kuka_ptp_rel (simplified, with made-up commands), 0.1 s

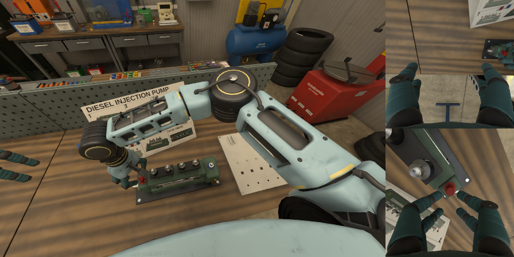R joints 98 -13 -102 85 99 -77 -46, 326 153 133, 0 0 -100, -79 61 0, 26, tips 19 -21 131, 19 21 131, -19 21 131, -19 -21 131. L joints 119 97 -89 124 -75 116 -59, 316 398 306, 0 0 -100, 0 -100 0, 112, tips 19 66 131, 19 -66 131, -19 -66 131, -19 66 131. Torso joints 783. Base. Head -13 52. Camera 127 -13 596, 60 -14 -78, -22 -98 0

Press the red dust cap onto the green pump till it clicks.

R: PTP_REL {A1 -0.10, A2 0.02, A3 -0.12, A4 0.05, A5 -0.10, A6 0.11, A7 0.03}
R: GRIP(26.0)
